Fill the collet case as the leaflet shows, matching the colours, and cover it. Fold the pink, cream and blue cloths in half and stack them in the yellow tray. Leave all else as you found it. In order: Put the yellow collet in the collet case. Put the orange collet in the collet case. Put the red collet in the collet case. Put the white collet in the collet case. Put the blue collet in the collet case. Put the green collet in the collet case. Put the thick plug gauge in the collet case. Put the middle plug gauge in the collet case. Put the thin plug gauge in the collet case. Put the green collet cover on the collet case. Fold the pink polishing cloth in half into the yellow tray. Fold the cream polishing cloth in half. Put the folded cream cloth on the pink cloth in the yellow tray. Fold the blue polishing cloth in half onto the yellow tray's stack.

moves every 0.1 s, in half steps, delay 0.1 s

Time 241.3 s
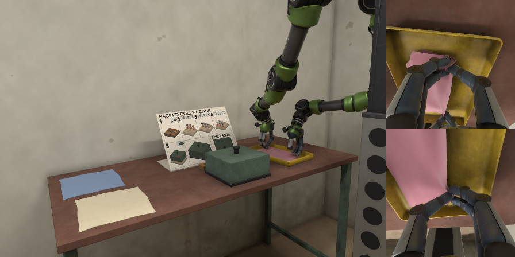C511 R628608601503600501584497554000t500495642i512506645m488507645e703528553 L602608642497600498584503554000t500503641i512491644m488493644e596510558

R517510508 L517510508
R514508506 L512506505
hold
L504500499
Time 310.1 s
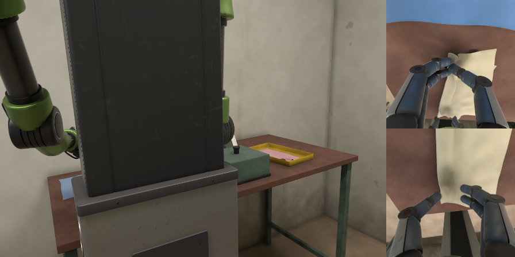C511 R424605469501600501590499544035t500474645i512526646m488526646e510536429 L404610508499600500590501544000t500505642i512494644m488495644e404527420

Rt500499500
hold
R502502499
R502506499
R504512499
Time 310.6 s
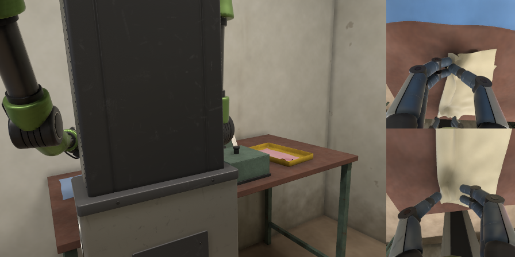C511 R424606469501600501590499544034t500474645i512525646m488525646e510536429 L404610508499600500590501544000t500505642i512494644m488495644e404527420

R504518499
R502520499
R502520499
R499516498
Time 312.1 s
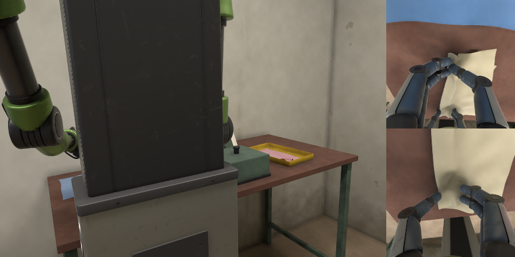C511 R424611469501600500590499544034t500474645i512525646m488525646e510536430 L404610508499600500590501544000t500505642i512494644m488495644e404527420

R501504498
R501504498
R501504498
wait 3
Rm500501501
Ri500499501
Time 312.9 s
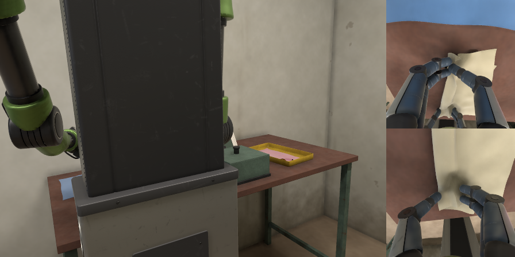C511 R424612469501600501590498544034t500474645i512525647m488525646e510536430 L404610508499600500590501544000t500505642i512494644m488495644e404527420

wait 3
R501502498500500500500
R501502498501500498500
hold
Rt500501500i500498499m500499500
R499504498t500504499i500495499m500496499
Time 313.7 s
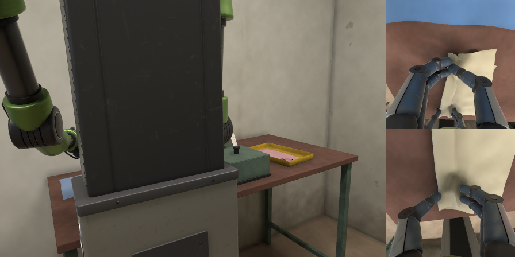C511 R424612469502600501590497544034t500474645i512525647m488525647e509536430 L404610508499600500590501544000t500505642i512494644m488495644e404527420

R499502496t500506499i500494499m500495499
R497502497i500495499m500495499
R496502495t500504499i500495499m500495499
R496502495t500504499i500495499m500496499
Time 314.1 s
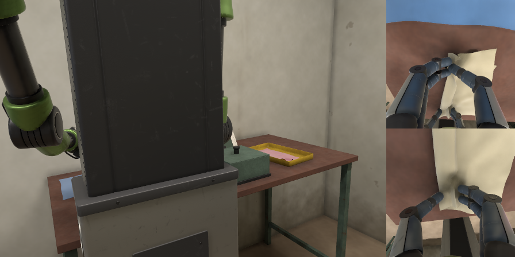C511 R424612468503600501590497544026t500478644i512521646m488521646e509536430 L404610508499600500590501544000t500505642i512494644m488495644e404527420

R496502495
R496502495m500497500
Rt500502500i500497500
Rm500498500
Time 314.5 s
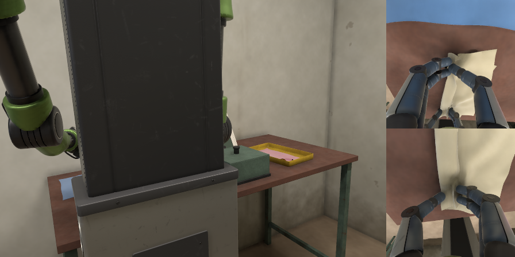C511 R423612468503600501590497544019t500482643i512518646m488518645e509536430 L404610508499600500590501544000t500505642i512494644m488495644e405527420

R499502498t500502500i500497500m500498500
Ri500496499m500497500
Rt500502500
hold
Ri500497500m500498500
Rt500501500i500497500m500497500
Rt500501500
Rt500502500
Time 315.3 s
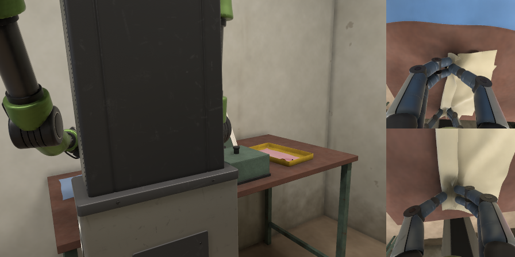C511 R423612468503600501590497544012t500485643i512514645m488515645e509536430 L404610508499600500590501544000t500505642i512494644m488495644e404527420

Ri500498500m500497500
Rm500498500
R499502496t500503499i500496499m500496499
Rt500503499
R496502495t500503499i500496499m500496499
R494502495
R494502493t500502500
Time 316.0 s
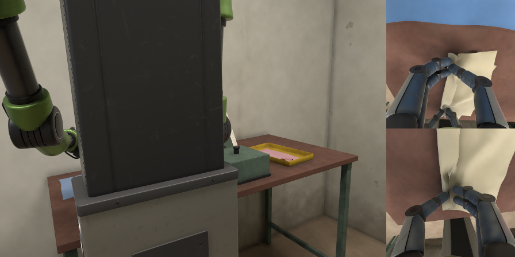C511 R423612468503600501590497544006t500488643i512511645m488511645e509536430 L404610508499600500590501544000t500505642i512494644m488495644e404527420

Ri500497500
R496502495t500502500m500498500
R496502495
R496502495t500502499i500496499m500498500
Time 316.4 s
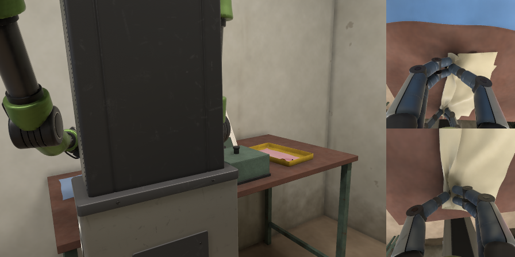C511 R422612467503600501590497544004t500490643i512511645m488510644e508536431 L404610508499600500590501544000t500505642i512494644m488495644e405527420

R496502495m500497500
R496502495
Ri500496499
Rt500502500
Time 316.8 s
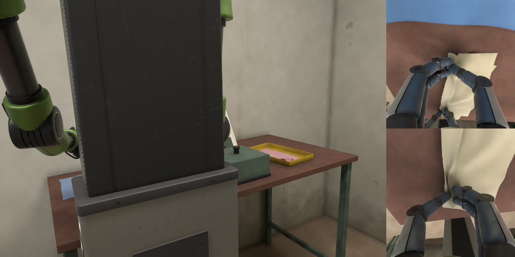C511 R421612467503600501590497544002t500491643i512510645m488509645e508536431 L404610508499600500590501544000t500505642i512494644m488495644e404527420

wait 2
Ri500496499m500497499
Rt500502499
hold
Rt500506498i500493498m500494498
Rt500514493i500487494m500487495
Rt500519489i500482492m500483492
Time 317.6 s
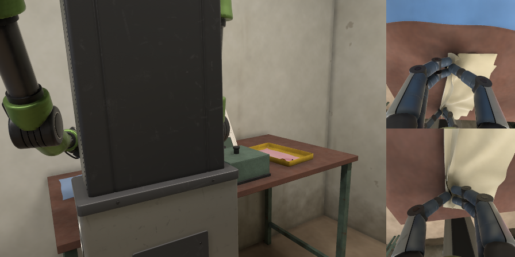C511 R421612467503600501590497544000t500492643i512509645m488508645e508536431 L404610508499600500590501544000t500505642i512494644m488495644e404527420

R501500498t500519489m500483492
hold
Ri500483492
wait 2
R499498498
R499494496
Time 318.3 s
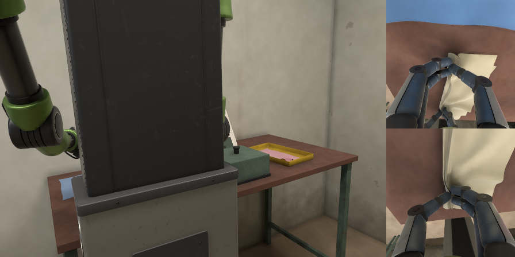C511 R421612467502600501590497544000t500493642i512508645m488507644e508536431 L404610508499600500590501544000t500505642i512494644m488495644e404527420

R494490495500502500500
R492486494500504500500t500519489
R488484493501506502500
R483484492501508502500
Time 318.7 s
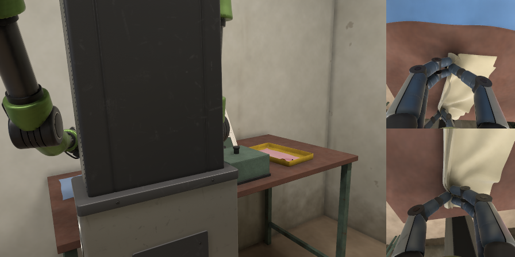C511 R420610466503600501590497543000t500493642i512507645m488507645e508536431 L404610508499600500590501544000t500505642i512494644m488495644e404527420

R481486491499508502500
R478488490499510502500
R478490490499510502500
R480492489501510502500
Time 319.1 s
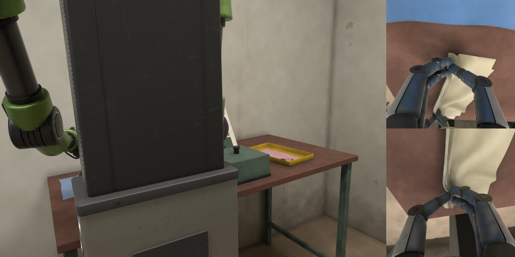C511 R417608465501600501592498539000t500493642i512507645m488507644e507536431 L404610508499600500590501544000t500505642i512494644m488495644e405527420

R483496491500508500500
R485500492500506500500
R490500493i500483492
R496500495500502500500
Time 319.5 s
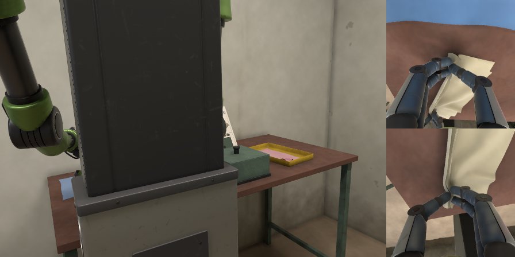C511 R414608464501600501594499534000t500493642i512507645m488507644e506536431 L404610508499600500590501544000t500505642i512494644m488495644e405527420

hold
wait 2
R501500498500498500500 L495498497
R499502498500496500500 L488498495
R499504498500494500500 L479498492
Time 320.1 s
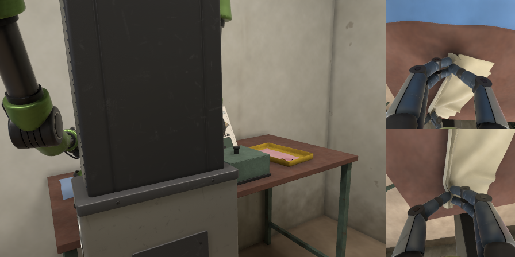C511 R414608464501600501594499534000t500493642i512507645m488507644e506536432 L404610508499600500590501544000t500505642i512494644m488495644e404527420

R498504499500492500500 L472498490
R498504499500490500500 L469498486
R498504499501488502500 L467498487500498500500
R498504499499488502500 L467498487
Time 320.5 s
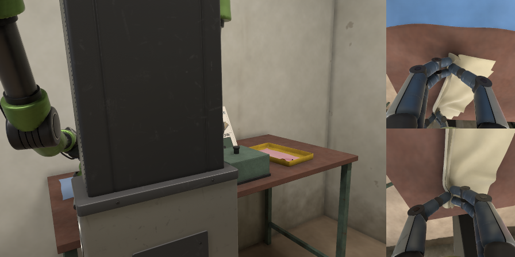C511 R413609464501600501593498538000t500493642i512507645m488507644e505536432 L400610507499600500590501544000t500505642i512494644m488495644e403527419

R498504499499490502500 L467498487
R498504501500492500500 L474498489
R500504500500494500500 L479500492
L488500495500500500500
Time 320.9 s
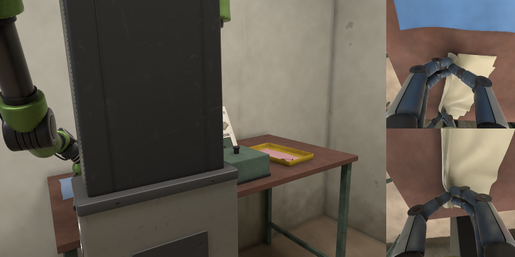C511 R413610464500600500590500543000t500493642i512507645m488507644e504536433 L394610505499600500589501545000t500505642i512494644m488495644e402528418

hold
hold
hold
R501498498i500484492 L499496498m500514493
R499496496t500513494i500490495m500490496 Lt500489494i500510496m500509496
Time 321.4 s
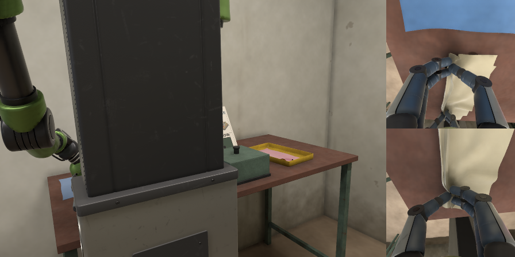C511 R413610464501600500590499545000t500493642i512507645m488507644e503536433 L393610505499600500589501545000t500505642i512494644m488495644e401527418

R496496495t500499500i500502500m500502500 L497496497t500503500i500497500m500496500
R494498495t500491503i500508502m500508502 L494498495t500510503i500492502m500491502
R492498494t500483503i500516502m500516502 L492496494t500519504i500483502m500482503
R492496494t500484503m500515502 L491496492t500518503m500484502
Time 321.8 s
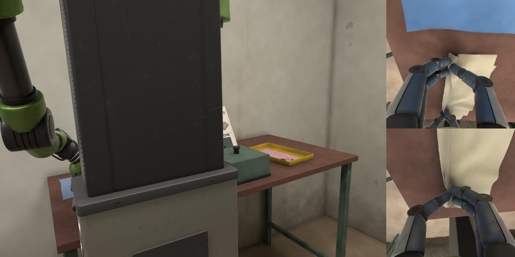C511 R412610464501600500590499545001t500491643i512509645m488509645e503536433 L392610504499600500589501545000t500507642i512492645m488492644e401528418

R490492493t500491501i500509501m500509501 L489490491t500510501i500490501m500490501
R487486491t500498500i500503500m500503500 L487486491i500497500m500497500
R485480490 L486480489
R485476490m500499500 L486478489
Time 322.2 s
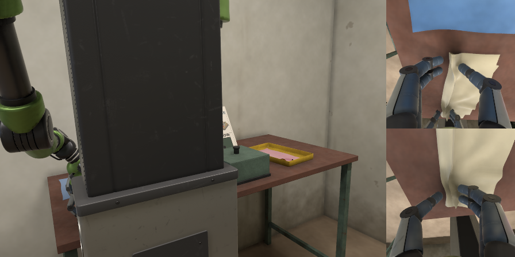C511 R410609463501600500590499545029t500476646i512522647m488523647e502535433 L390609503499600500589501545029t500523645i512478647m488477647e401528416

R490472493 L490474493
R497470497 L497472497
R509472503 L509472503
R519478509 L519476509
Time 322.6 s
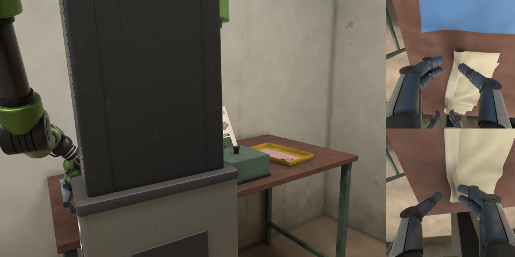C511 R408605462500600500590499545028t500477646i512522647m488522647e501535433 L388605502499600500589501545029t500523645i512478646m488478647e400529415

R519486509 L519484509
R514492504 L514490504
hold
hold
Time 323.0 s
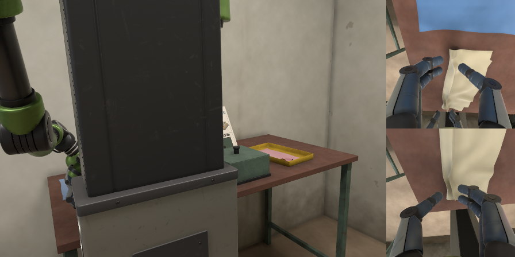C511 R411602463500600500590500545028t500477646i512522647m488522647e503536433 L391602504499600500589501545029t500523645i512478646m488478647e401529415

hold
B500499500
B503491500
B506478500
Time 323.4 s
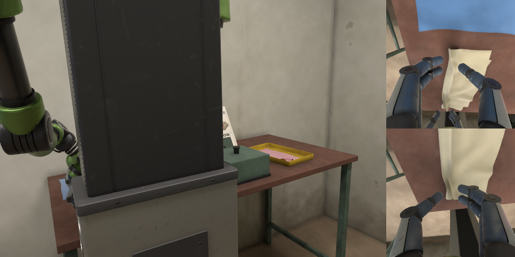C511 R411602463501600500590499545028t500477646i512522647m488522647e503536433 L391602504499600500589501545029t500523645i512478646m488478647e401529415

L505500503500500500500 B509468500
B508469500
B505480500
hold
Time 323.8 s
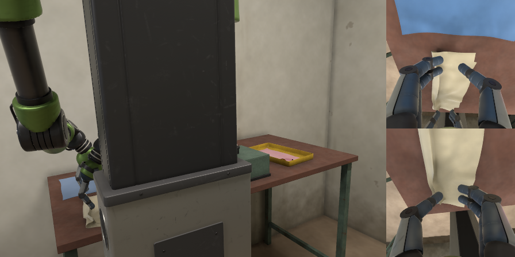C511 R420602471501600500590499545028t500477646i512522647m488522647e512536440 L400602512499600500589501545029t500523645i512478646m488478647e410529423

hold
hold
hold
hold
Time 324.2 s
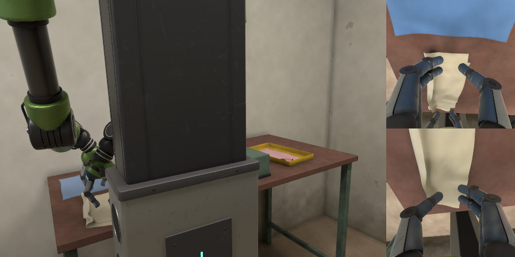C511 R420602471501600500589499545028t500477646i512522647m488522647e513536441 L400602512500600500589500545029t500523645i512478646m488478647e411529423

hold
hold
hold
hold
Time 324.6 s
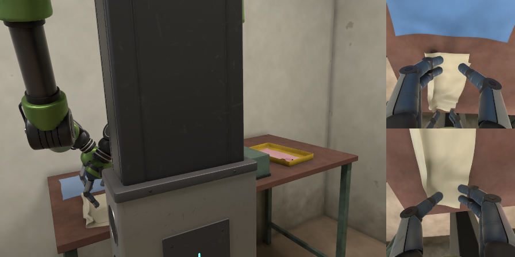C511 R421602472500600500590500545028t500477646i512522647m488522647e513536441 L401602513499600500589501545029t500523645i512478646m488478647e411529424

hold
hold
hold
hold
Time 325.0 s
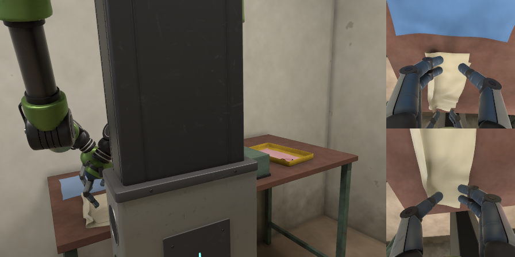C511 R421602471501600500590499545028t500477646i512522647m488522647e513536441 L401602512499600500589500545029t500523645i512478646m488478647e411529423

R504504499 L506504498
R503510497 L507508494
R504516493 L507516490
R505522490 L509520489
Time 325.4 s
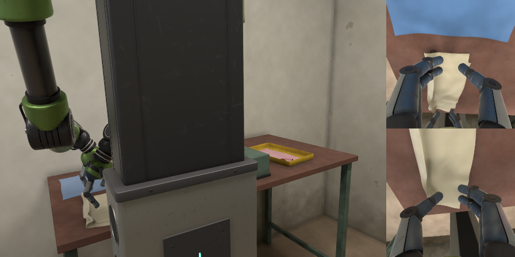C511 R421603472500600500590499545028t500477646i512522647m488522647e513536441 L401603512499600500589501545029t500523645i512478646m488478647e411529423

R505526490 L511524488t500497499i500503499m500503499
R506526492 L513524488t500501500i500500501m500501500
R505526494 L511526488t500497499i500503499m500503499
R505526494 L510526491t500501501i500499501m500499501
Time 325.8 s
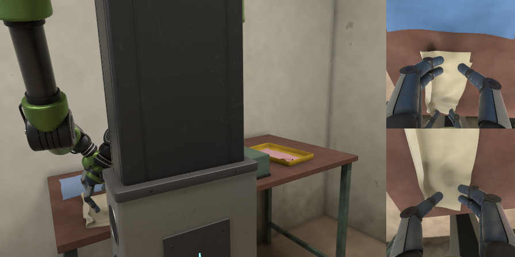C511 R422607470501600500590499545028t500477646i512522647m488522647e514536441 L403606511499600500589501545026t500522645i512479646m488479646e412529422

R501522498 L507522494t500500501i500499500
R501518498 L503518495
L501510498
hold
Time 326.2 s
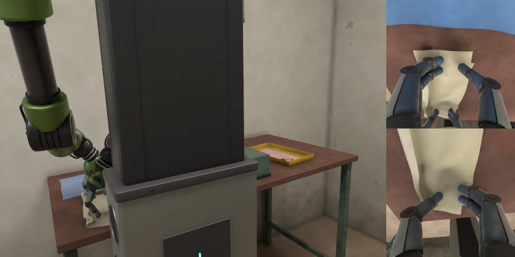C511 R422611470501600500589499545028t500477646i512522647m488522647e513536441 L404611510499600500589501545027t500523646i512479647m488478647e412529422

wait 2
R501500498
L499500496
R499502496
L499500496
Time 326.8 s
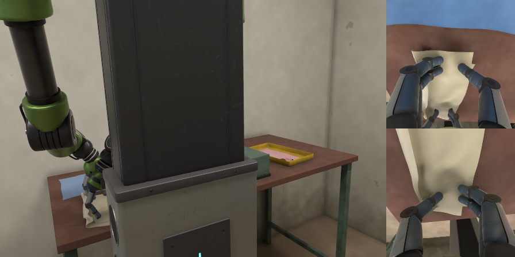C511 R422611470501600500590499545028t500477646i512522647m488522647e513536441 L404611510499600500589501545027t500523646i512478647m488478647e412529423

R499504498i500499500
R501502498
Rm500499499
Ri500499499 L499502498
hold
Ri500499499 L501500498t500500499
R502500499t500501500i500499500 Lm500500499
R504500501 L504500501
R509502503 L507500504
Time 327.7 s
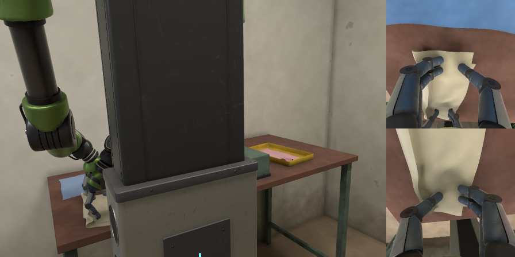C511 R422611470501600500590499545028t500477645i512522646m488521646e513536441 L403611509499600500589501545027t500523645i512479646m488479647e412529422

R512502505m500500501 L512500507
R517502508 L517500508t500499500i500502500m500501500
R522500510i500501501 L522500510t500494499i500506499m500504500
R525502514m500503501 L525500514t500490497i500510497m500508498
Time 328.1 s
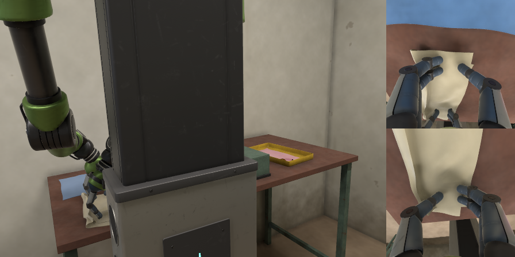C511 R423612470501600500590499545025t500477646i512520646m488519646e514536441 L405611510499600500589501545027t500522645i512477646m488479646e412529423

R528502517i500502501 L528500517t500491497m500508498
R530502518i500503501m500504501 L528498519t500496499i500506499m500505499
R532500518 L531498520t500501501i500501501m500501501
R533502520i500503501 L531498520i500499501m500499501
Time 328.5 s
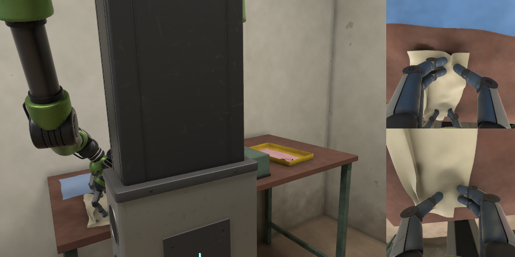C511 R427612473500600500590500545026t500477646i512520646m488520646e516536440 L409612513499600500589501545010t500513642i512486644m488486644e413528425

R535502519i500503501m500503501 L533500520t500502502i500499501
R535502519 L533500520t500502502i500499501m500499501
R535502519i500504501 L533500520t500502501m500499501
R533502520 L531500520500500500500
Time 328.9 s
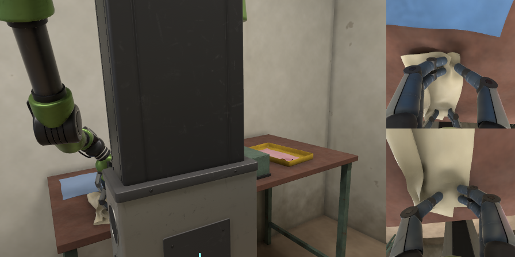C511 R432612476500600500590500545027t500477646i512520647m488521646e519536439 L414612516499600500589501545014t500516644i512485646m488485646e414527428

R533502520m500504502 L530502518
R530502516 L527502515
R525502514m500504501 L522500512t500505501i500495501m500495501
R517504508 L515500508t500506501i500493501m500493501
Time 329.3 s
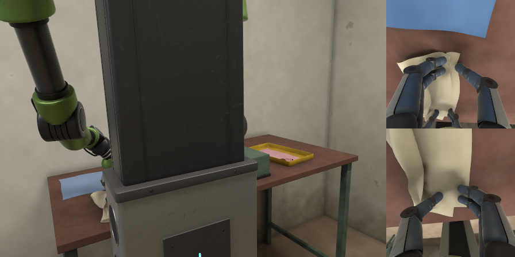C511 R437612479500600500590500545027t500477646i512521647m488520647e521536438 L418612519499600500589501545016t500517645i512484646m488484646e416525431

Rm500505501 Li500493500m500493500
Rm500505501
Rm500505501 Lm500497500
Lm500498500
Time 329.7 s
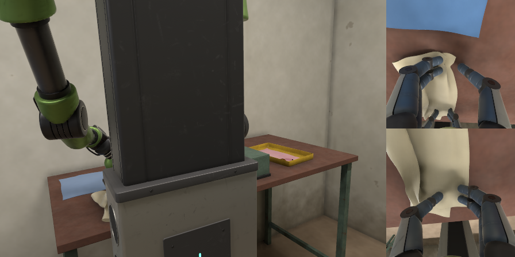C511 R438612480500600500590500544027t500477646i512521647m488521647e521536438 L420612520499600500589501545028t500522646i512477646m488477646e416525433

Rt500502499m500505501
R504502501i500504500 L502498499i500499501
R504496501 L502494499i500500501
R504490499t500499500i500505500m500507501 L502486499t500502500i500499501m500498500
R503478497 L501476498m500500501
R501464498t500496501 L501464498t500503500i500498500m500499500
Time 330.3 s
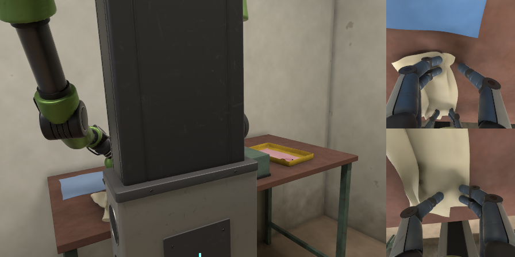C511 R439611481501600500590499545029t500478645i512524647m488524647e521536437 L420611521499600500589501545030t500523646i512476647m488476646e416525432

R499450498i500499500m500499499 L501452496i500499500
R499440498t500495500i500501500m500500499 L499440498t500504500i500497500m500497500
R499436498 L499436498t500503500
R501438498t500497500i500502500 L499438498t500503500i500497500m500497500
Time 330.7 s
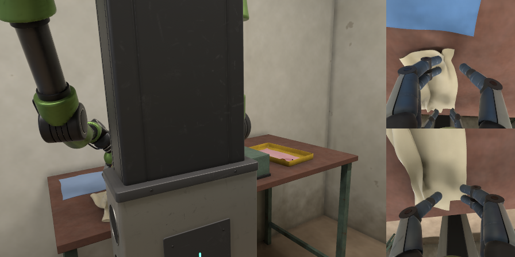C511 R439605481500600500590500545035t500474646i512526647m488526647e523536437 L420604521499600500589501545034t500526646i512475647m488475647e417527430

R501450498i500502500m500501500 L501450498
R499462498 L501462498
R499478498 L502476499
hold
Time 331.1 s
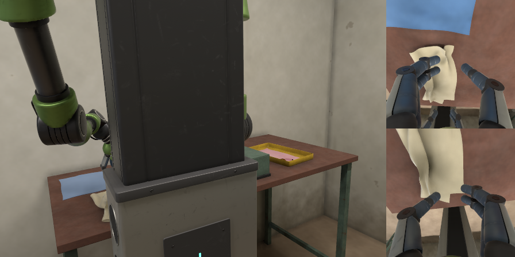C511 R439596480500600500590500545039t500471646i512528647m488527646e523536436 L420596520499600500589501545040t500529646i512472647m488472647e417527428

hold
hold
L499498498
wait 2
R503508497500498500500i500499500 L495508497499500502500t500499500i500501500m500501500
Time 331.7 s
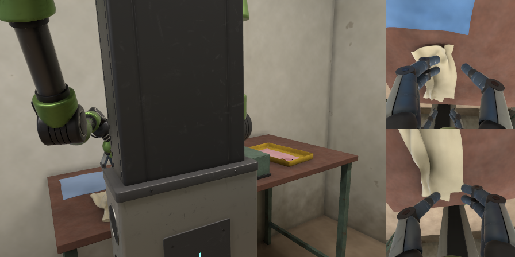C511 R439595480501600500590499545039t500471646i512528647m488528646e523536436 L420594521499600500589501545040t500529646i512472647m488472647e417527428

R505518494t500501500 L489516497m500501500
R508530493500496500500t500504499i500497499m500497499 L480528497497498505500t500495499i500505499m500503500
R510540491502496499500t500502500i500498500m500498500 L476538497496496507500t500497500i500503500m500503500
R510546491502496499500t500506498i500495499m500496499 L472544498497496509500t500493498i500506498m500505499
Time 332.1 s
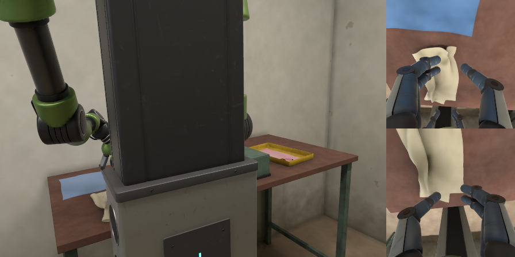C511 R439598480501600500589499546036t500473645i512526646m488526646e523536436 L418597520498600499589503546036t500527645i512474647m488474647e416527428

R509550489502496499500t500500501i500499500m500499500 L472548496497496509500t500499500i500501500m500502500
R508550491 L478550496
R505550494500498500500t500498501m500501501 L484550496497498505500
R503542497500498500500t500499500 L491544497
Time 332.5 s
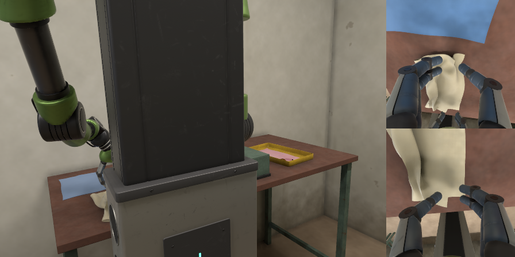C511 R441606479501600501588499548033t500474646i512524646m488525646e524536435 L414605520493600496588508547031t500524645i512476646m488476646e415526431

R501530498 L495534497
R501518498 L498520499
hold
hold
